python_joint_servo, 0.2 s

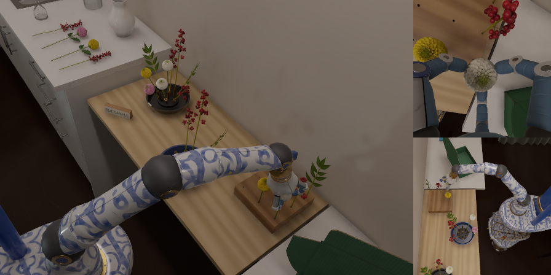R joints 31 42 21 69 -13 51 87, 682 -197 986, 35 -5 -94, -13 -99 0, 44, tips 0 -32 134, 25 14 132, -25 14 132. Torso joints 507. Base. Camera 39 -532 1911, 46 53 -72, 79 -60 6
arm.servo_j([0.535, 0.742, 0.358, 1.199, -0.233, 0.884, 1.511])
arm.gripper.move(0.044)
arm.move_thumb(0.000, -0.032, 0.134)
arm.move_index(0.025, 0.014, 0.132)
arm.move_middle(-0.025, 0.014, 0.132)
torso.move(0.507)
base.move(0.000, 0.000, 0.000)

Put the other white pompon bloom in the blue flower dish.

arm.servo_j([0.534, 0.738, 0.358, 1.190, -0.231, 0.896, 1.509])
arm.gripper.move(0.028)
arm.move_thumb(0.000, -0.029, 0.132)
arm.move_index(0.021, 0.012, 0.130)
arm.move_middle(-0.021, 0.012, 0.131)
